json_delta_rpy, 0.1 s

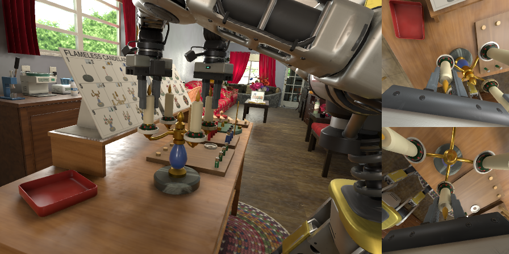R 371 -88 250, 0 0 -100, 94 -35 0, 27. L 499 53 250, 0 0 -100, -44 -90 0, 27. Base. Camera 186 566 340, 34 -91 -24, -93 -36 7

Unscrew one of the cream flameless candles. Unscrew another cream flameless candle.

{"right": {"rotation": {"roll": 0.0, "pitch": -0.1, "yaw": 11.8}, "grip": 0.00}, "left": {"position": {"x": -0.3, "y": -0.2, "z": 0.4}, "rotation": {"roll": 0.1, "pitch": 0.0, "yaw": 11.7}, "grip": 0.00}}
